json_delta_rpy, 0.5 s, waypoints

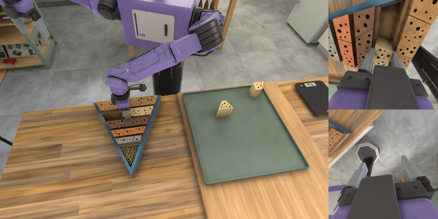R 388 -413 352, 0 0 -100, 0 -100 0, 94. L 485 -14 90, 0 0 -100, -90 -44 0, 45. Base. Camera 875 287 787, -53 -17 -83, -30 95 0

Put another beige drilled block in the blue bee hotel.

{"right": {"position": {"x": -0.1, "y": 0.0, "z": 0.0}}, "left": {"position": {"x": 0.0, "y": -0.3, "z": 9.1}, "grip": 0.64}, "base": {"forward": 0.0, "left": -0.1, "turn_left": 0.0}}
